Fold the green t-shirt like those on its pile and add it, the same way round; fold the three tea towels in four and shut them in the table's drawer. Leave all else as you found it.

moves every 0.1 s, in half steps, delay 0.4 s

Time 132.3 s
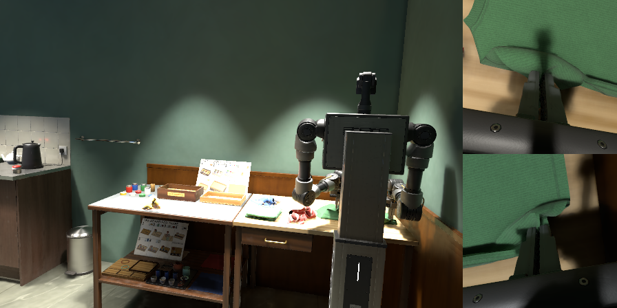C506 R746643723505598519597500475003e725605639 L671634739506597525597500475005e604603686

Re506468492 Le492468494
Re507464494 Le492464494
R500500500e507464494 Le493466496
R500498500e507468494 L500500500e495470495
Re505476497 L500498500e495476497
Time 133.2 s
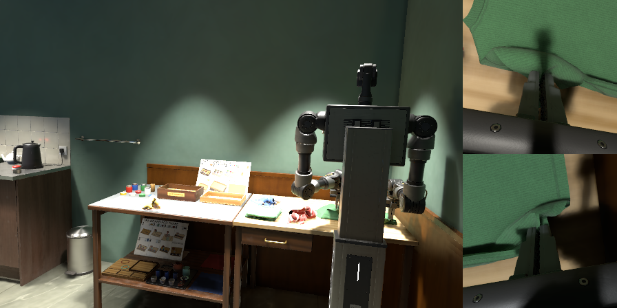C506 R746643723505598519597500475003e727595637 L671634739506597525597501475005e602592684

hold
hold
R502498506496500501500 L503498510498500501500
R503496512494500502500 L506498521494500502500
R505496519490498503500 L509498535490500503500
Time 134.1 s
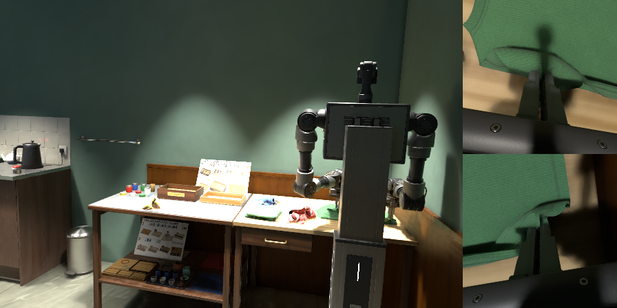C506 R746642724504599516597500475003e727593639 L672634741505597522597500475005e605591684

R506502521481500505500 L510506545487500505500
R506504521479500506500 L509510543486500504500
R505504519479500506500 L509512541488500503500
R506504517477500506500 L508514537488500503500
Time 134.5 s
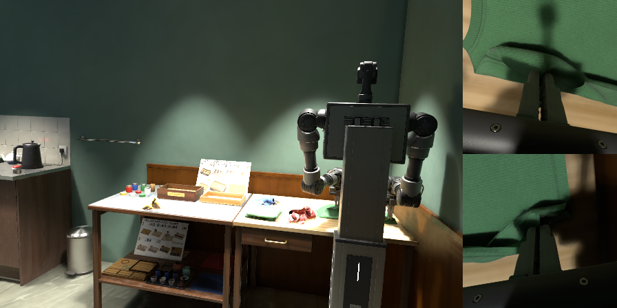C506 R748642729502600506597500475003e729591650 L674634751504599512597499475005e616588688

R506506515477500506500 L506514531488500503500
R504506514479500506500 L508514529488500503500
R505504511479500506500 L507516527490500503500
R504504507479500506500 L506516523490500503500
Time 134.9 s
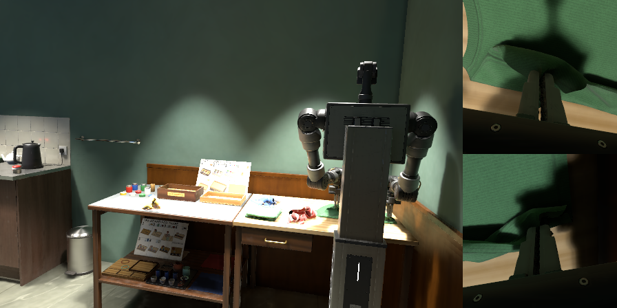C506 R749643734498600491597500475003e732587662 L676637760501600503597500475005e626583697

R503504505476500504500 L503518518492500502500
R501504504476500504500 L502516516492500502500
R502502506479500506500 L502516514492500502500
R501502504483500505500 L501512512494500502500
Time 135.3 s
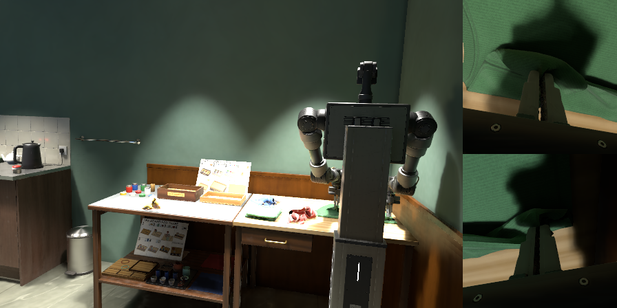C506 R750644736493597475597500475003e735582674 L677640766499600494597500475005e632576705

R501500502488500503500 L502508508496500501500
R500500500494500502500 L501504504498500501500
hold
R500498500
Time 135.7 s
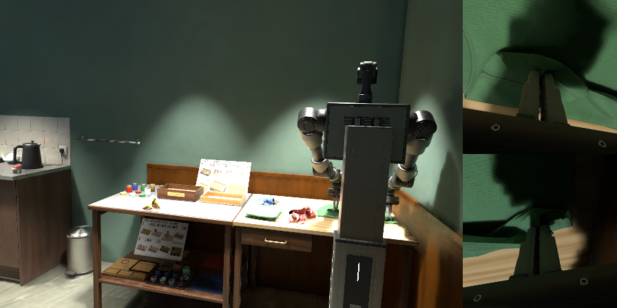C506 R751645737490591459597500475003e739573686 L678644769497599488597500475005e636569713

hold
hold
hold
hold
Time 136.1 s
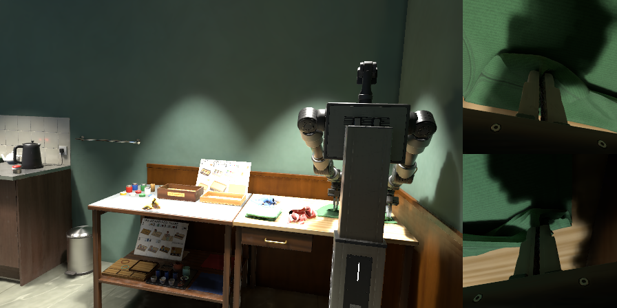C506 R751645737489589456597500475003e741569691 L678644770497599487597500475005e638566716

R500500500500500500511 L500500500500500500509
R500500500500500500524 L500498500498500501523
hold
R500500500502500499534 L501498502500500500516
R501498504504500499500 L501498504502500499500
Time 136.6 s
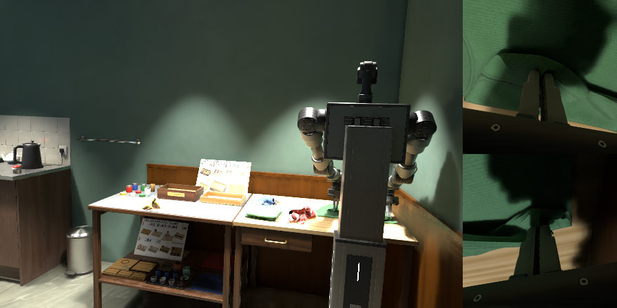C506 R751645737489589456597500475003e741569691 L678645770497599487597500475005e638566716

R502496508506500498514 L502496508504500499509
R503494512508500498500 L503494512506500498500
R501496512508500498500 L504492514506500498500
R503492518514500496500 L502486516508500498500
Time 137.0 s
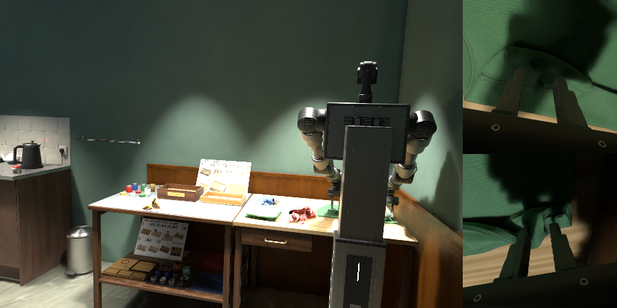C506 R751645738489589456597500475032e741569691 L678644770496599486597500475037e638565717

R506486523521500494500 L503480518514500496500
R507482525525500493500 L505476517515500496500
R507482525525500493500 L505476517515500496500
R507482525525500493500 L505476519515500496500
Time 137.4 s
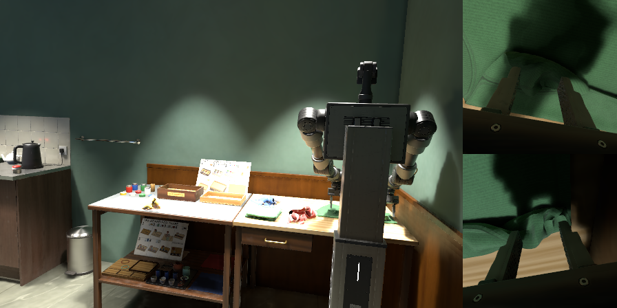C506 R751644740490591461597500475046e740570689 L679643772497599490597500475046e638565717

R507482527526500495500 L505476519515500496500
R507476525526500495500 L505472517517500495500
R506468523527500493500 L503468512519500495500
R505464517529500492500 L501464510519500495500
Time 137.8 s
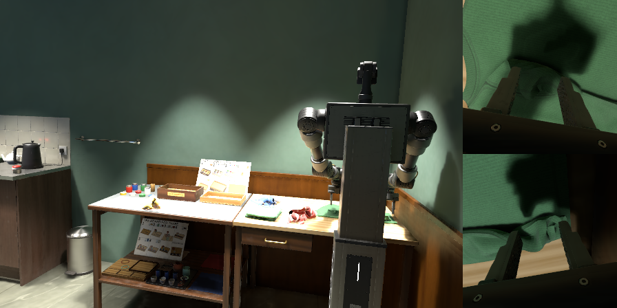C506 R753642744493596474597500475046e738575684 L680639775500600498597500475046e635569714

R505464517529500492500 L503462510519502495500
R505464517527500493500 L503464512517500495500
R505466519525500493500 L503468510517500495500
R503478512517500495500 L504478507
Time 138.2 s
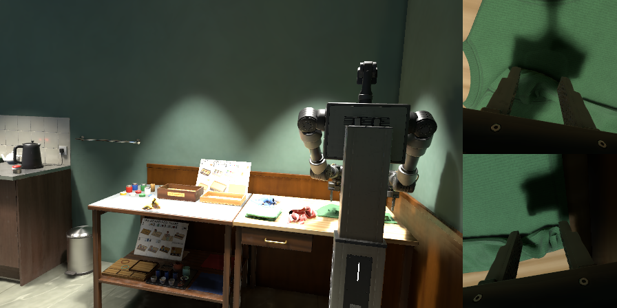C506 R754637749497600492597501475046e737579678 L681634779503599510597500475046e632573711

R501492504
hold
hold
hold
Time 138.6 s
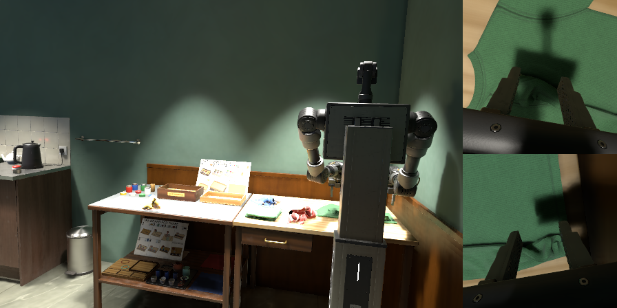C506 R755628754503599514597500475046e735583671 L681625781507597525597500475046e627576709

hold
hold
L496498501
hold
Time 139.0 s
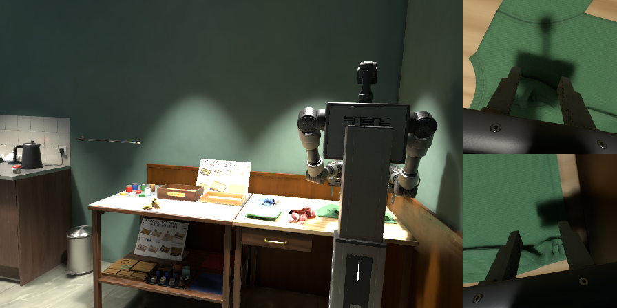C506 R755628754504598517597500475046e735584670 L682624782507596526597500475046e627576709

L498500501
hold
hold
hold
R496508499500500500497 L492508492500500500496
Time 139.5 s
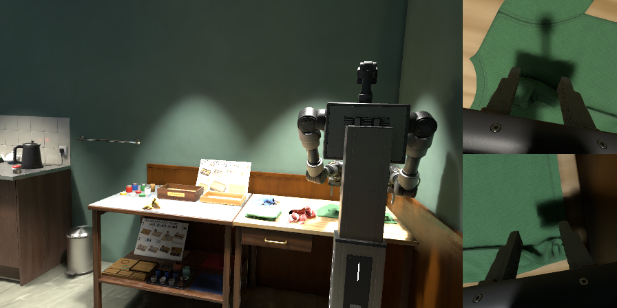C506 R755628754504598517597500475046e735584670 L681624782507596526597500475046e627576709

R489516499500500500494 L481516482498500501491
R484526496 L468528473496500501500
R481528497500500500496 L463532468496500501490
R480532495 L459538463494500502500
R481532497500500500497 L462536465494500502495
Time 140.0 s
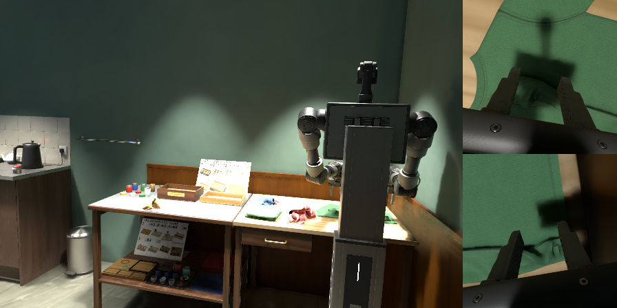C506 R755629754504598517597500475040e735584670 L680625781507596526597500475046e626577708

R480538495 L464538466494500502500
R482540496 L469542469494500502497
R484544496 L476550471494500502500
R486546495 L483554475494500502500
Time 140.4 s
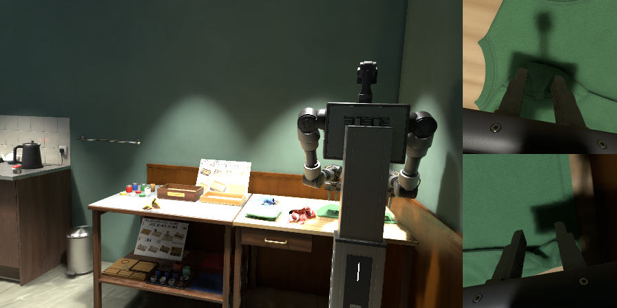C506 R751635753504599517597500475033e734584668 L673632774506597523597500475026e621581702

R489540497 L491544482
R493528498 L495530487498498501500
R496514499 L496516493
hold
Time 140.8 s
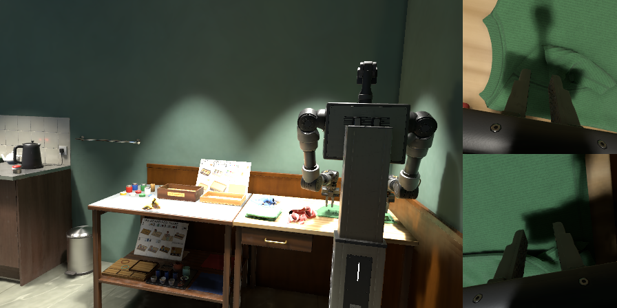C506 R747643753504599516597500475033e734585667 L667642768505598519597500475023e617585696

hold
hold
hold
hold
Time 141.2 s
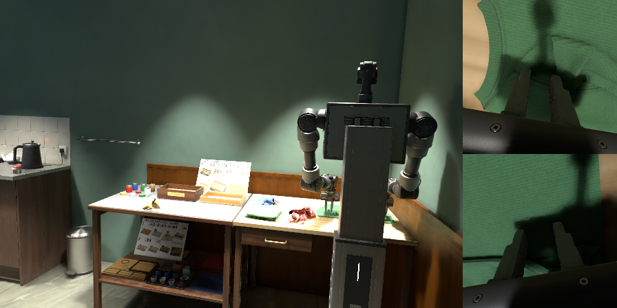C506 R746649752504599517597500475033e734585667 L665647766505598517597500476023e616586695

L502500499
R500500500
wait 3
R500500500
R500502500 L500502500
R500504500 L500504500
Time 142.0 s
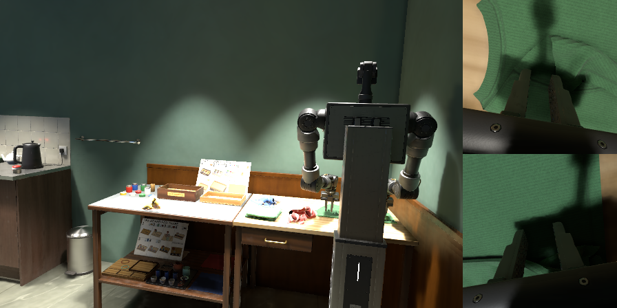C506 R746649752504599517597500475033e734585667 L666647766505598517597500476023e616586695

R500504500
L500502500
R500502500 L499504498
R500504500 L499504498
R500504500 L499504498
R500502500 L500504500
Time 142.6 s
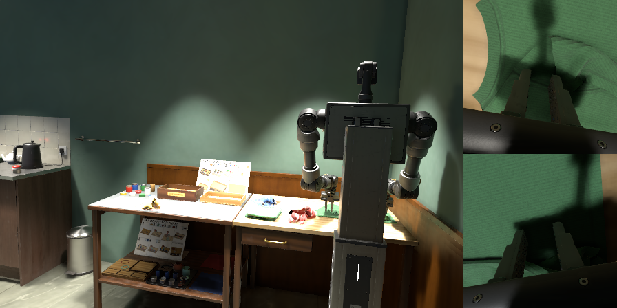C506 R746649752504599517597500475033e734585667 L666648766505598517597500476023e616586695

R500502500
R500504500 L500502500
L500502500
R500504500 L500504500
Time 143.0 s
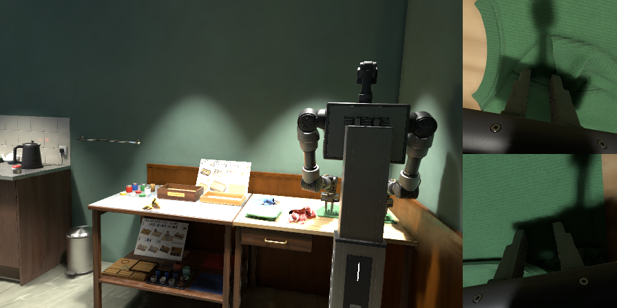C506 R746650752504599517597500475033e734585667 L666648766505598517597500476023e616586695

hold
hold
L500500500
hold
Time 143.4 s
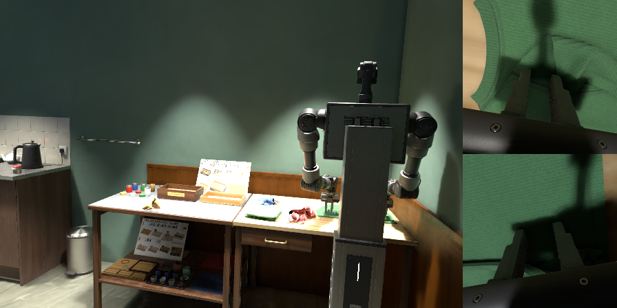C506 R746651752504599517597500475033e734585667 L666649766505598517597500476023e616586695

hold
R499502498
L500502500
R500504500 L500504500
hold
R500502500 L500502500
R500502500 L500504500500500500497
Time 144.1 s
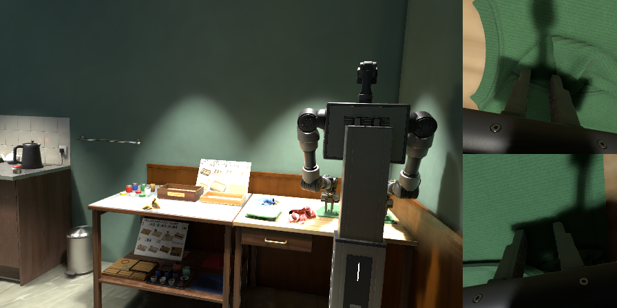C506 R746651752504599517597500475033e735585667 L666649766505598517597500475023e617586695

R500504500
R500504500 L499502498
L500502500
R500504500 L500504500
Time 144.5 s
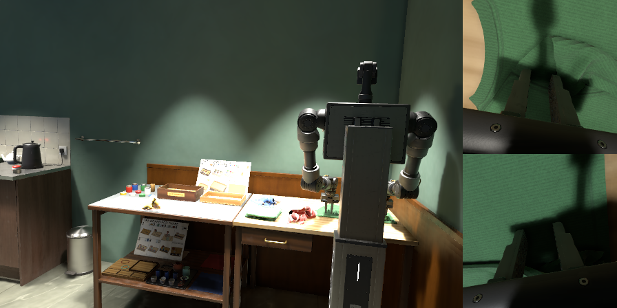C506 R746652752504599517597500475033e735585667 L666650766505598517597500475023e617586695

L500504500
R500504500
L500504500
hold
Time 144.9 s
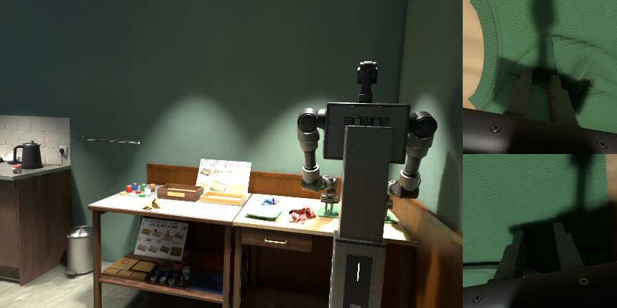C506 R746652752504599517597500475033e735585667 L666651766505598517597500476020e617586695

L500504500
hold
hold
L500502500500500500503
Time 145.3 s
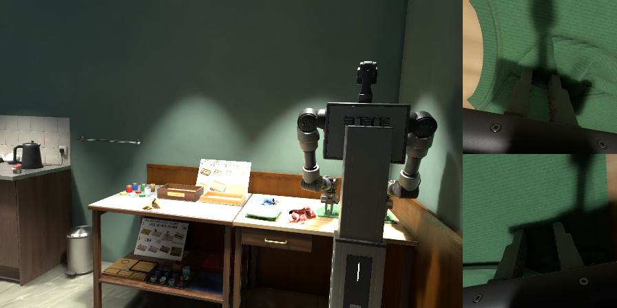C506 R746653752504599517597500475033e735585667 L666652766505598517597500476020e617586695

hold
R500502500
L500502500498500501497
hold
hold
